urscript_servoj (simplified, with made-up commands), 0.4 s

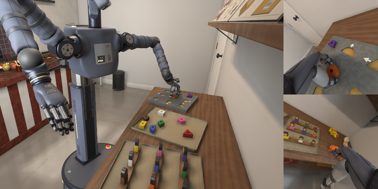R joints -5 140 -34 122 -26 3 156, 421 -451 263, 0 0 -100, 100 0 0, 96, tips 15 -12 123, 21 106 124, 4 106 125, -13 107 122, -28 104 102. L joints 30 89 -72 116 31 -72 128, 343 528 39, 1 0 -100, -25 -97 0, 40, tips 15 -17 124, 24 -72 125, 7 -72 125, -10 -42 56, -22 -42 51. Torso joints 703. Base. Camera 949 -702 597, -56 73 -39, 78 62 5
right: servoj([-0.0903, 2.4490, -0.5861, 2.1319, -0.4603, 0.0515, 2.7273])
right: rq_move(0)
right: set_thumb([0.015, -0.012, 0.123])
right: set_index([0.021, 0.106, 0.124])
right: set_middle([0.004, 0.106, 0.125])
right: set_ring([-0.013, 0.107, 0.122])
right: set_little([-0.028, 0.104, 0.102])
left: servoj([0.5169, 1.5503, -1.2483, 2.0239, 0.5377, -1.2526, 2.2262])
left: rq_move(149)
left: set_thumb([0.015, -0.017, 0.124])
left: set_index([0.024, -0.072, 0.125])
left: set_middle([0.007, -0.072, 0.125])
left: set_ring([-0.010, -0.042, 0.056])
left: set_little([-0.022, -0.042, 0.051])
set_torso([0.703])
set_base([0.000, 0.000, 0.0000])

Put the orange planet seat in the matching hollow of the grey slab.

left: servoj([0.5173, 1.5510, -1.2477, 2.0248, 0.5388, -1.2534, 2.2257])
left: rq_move(155)
left: set_thumb([0.015, -0.016, 0.124])
left: set_index([0.024, -0.072, 0.126])
left: set_ring([-0.010, -0.042, 0.057])
left: set_little([-0.021, -0.041, 0.052])
set_base([0.000, 0.000, 0.0001])
